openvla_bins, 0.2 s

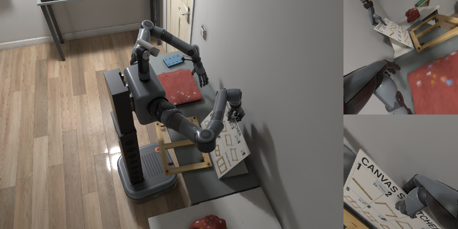R 358 27 1670, -36 71 61, 88 6 46, 0, tips 17 37 123, 24 51 123, 6 50 124, -13 50 121. L 190 -254 2017, -1 61 79, -51 -69 52, 96, tips 17 20 118, 30 -113 119, 6 -114 121, -19 -114 117. Base. Camera 1575, 2 -61 -79

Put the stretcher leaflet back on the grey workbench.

124 117 137 128 128 128 0 128 128 128 128 128 128 128 128 128 128 128 128 128 128 128 128 128 128 255 128 128 128 128 128 128 128 128 128 128 128 128 128 128 128
